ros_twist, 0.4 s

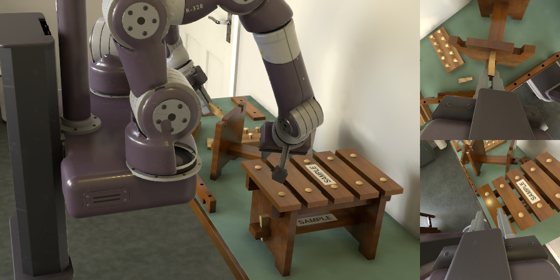R 344 -50 299, 18 71 -68, 95 -31 -7, 32. L 385 480 190, 49 -24 -84, -67 -71 -19, 11. Base. Camera -192 -1052 842, 33 85 -42, 94 -34 5

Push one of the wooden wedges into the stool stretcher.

right_twist: {linear: {x: 0.003, y: 0.000, z: -0.001}, angular: {x: 0.00, y: 0.00, z: 0.00}}
right_gripper: {position: 0.032}
left_twist: {linear: {x: 0.004, y: 0.000, z: -0.061}, angular: {x: 0.08, y: -0.05, z: -0.05}}
left_gripper: {position: 0.001}
cmd_vel: {linear: {x: 0.000, y: 0.000}, angular: {z: 0.000}}
